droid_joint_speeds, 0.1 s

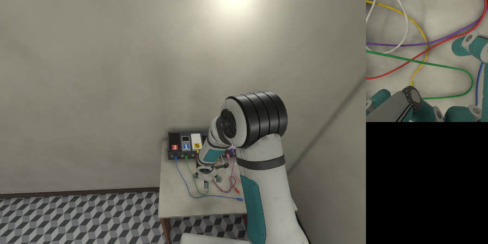R joints -22 36 127 -71 14 -50, 497 118 87, 28 -14 -95, -73 61 -31, 39, tips 0 28 100, 54 -18 146, 16 22 108, -16 22 108, -53 -17 145. Torso joints 790. Base. Camera 24 198 922, 72 8 -69, 11 -99 0

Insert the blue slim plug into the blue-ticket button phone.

[0.45, 0.05, 0.13, 0.59, 0.06, 0.37, 0.76, 0.000, 0.000, 0.000, 0.000, 0.000, 0.000, 0.000, 0.000, 0.000, 0.000, 0.000, 0.000, 0.000, 0.000, 0.000, 0.000, 0.000, 0.000, 0.00]
